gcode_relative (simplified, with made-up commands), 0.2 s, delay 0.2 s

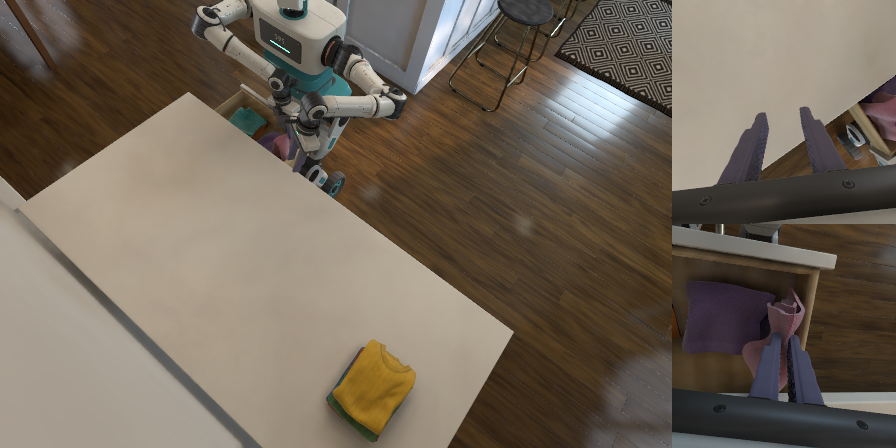R 275 154 823, 1 18 -98, 3 98 18, 9. L 486 363 1031, 17 -14 -98, -48 -88 4, 40. Base. Camera 1099 901 2128, -42 -23 -88, -62 78 9

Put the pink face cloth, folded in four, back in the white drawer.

T1 G91 G1 X0.2 Y-3.3 Z-7.4 A2.0 B-0.1 C0.0 S6.0
